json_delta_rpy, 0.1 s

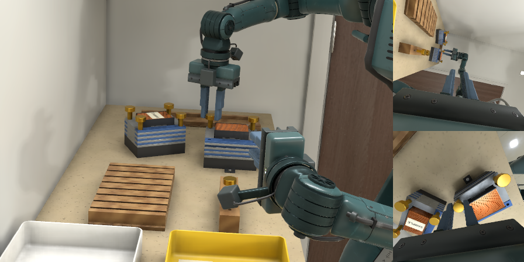R 388 -328 101, 2 -1 -100, -84 53 -2, 24. L 410 212 219, 9 -100 1, 1 1 100, 17. Base. Camera 646 1118 553, -15 -94 -32, -99 14 5

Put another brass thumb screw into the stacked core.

{"right": {"rotation": {"roll": 0.0, "pitch": 0.0, "yaw": -0.3}, "grip": 0.12}}
